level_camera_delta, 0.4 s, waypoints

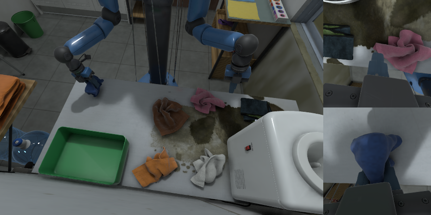R -373 716 510, 28 96 -6, -94 28 18, 24. L 348 587 402, 15 97 -20, -93 20 29, 0. Base. Camera 1540, 2 89 46, 100 -2 0

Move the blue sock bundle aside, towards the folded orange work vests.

R457524510500495499497 L500500500 B500500500
